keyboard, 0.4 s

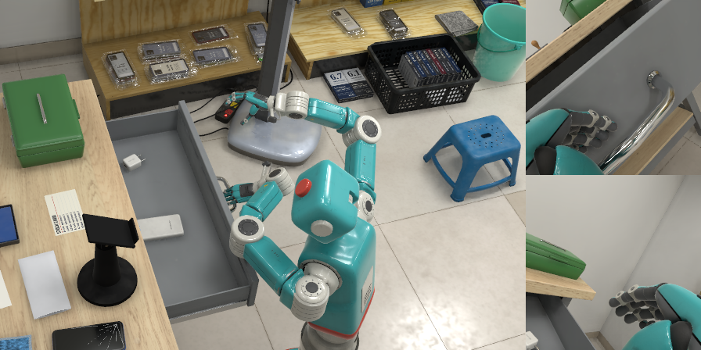R 102 1449 1451, -68 72 -15, -68 -53 51, 54, tips 10 -1 83, 14 63 83, 3 63 83, -8 63 80, -19 64 70. L 120 1654 1334, -22 93 30, 96 16 21, 56, tips 10 2 82, 14 -64 83, 1 -65 82, -8 -64 80, -18 -64 69. Camera 2433, 9 76 65, 99 -12 0

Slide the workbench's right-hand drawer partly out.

R> a23 f39 s9 i11 q5 l11 L> d12 r50 s11 k2 e3 j1 x1 middle 2 3 1
